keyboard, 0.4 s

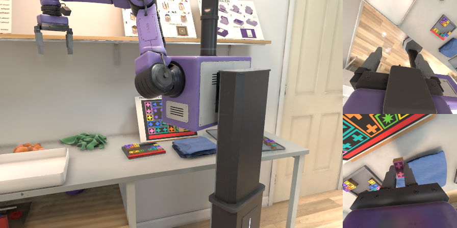R 59 419 1431, 1 100 0, 100 -1 8, 24. L -429 -13 948, 0 100 0, 72 0 69, 94. Base. Camera 526, 0 23 97, 100 0 0

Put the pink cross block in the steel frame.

R> a84 f5 s33 q10 x6
